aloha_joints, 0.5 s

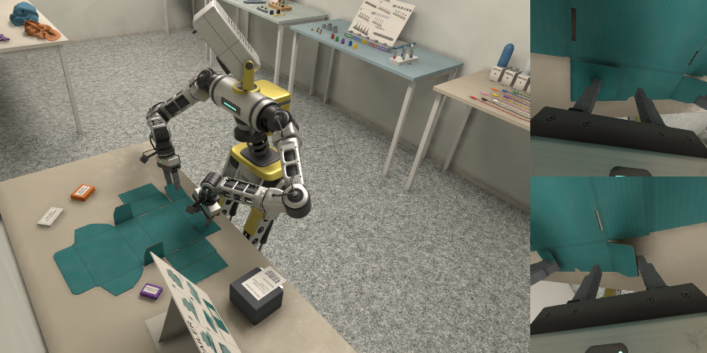R joints 40 36 -58 122 62 -89 70, 333 -64 53, 0 32 -95, 0 -95 -32, 61. L joints 51 56 -74 123 72 -69 62, 333 139 31, 0 -33 -94, 0 -94 33, 59. Torso joints 408. Base. Camera 925 1091 1030, -55 -59 -58, -76 64 7
[0.895, 0.985, -1.298, 2.146, 1.264, -1.212, 1.085, 0.54, 0.694, 0.634, -1.004, 2.132, 1.079, -1.562, 1.219, 0.55, 0.408, 0.000, 0.000, 0.000]

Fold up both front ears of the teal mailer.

[0.886, 0.982, -1.301, 2.134, 1.263, -1.196, 1.075, 0.53, 0.735, 0.386, -1.102, 2.000, 0.971, -1.582, 1.317, 0.55, 0.407, 0.000, 0.000, 0.000]
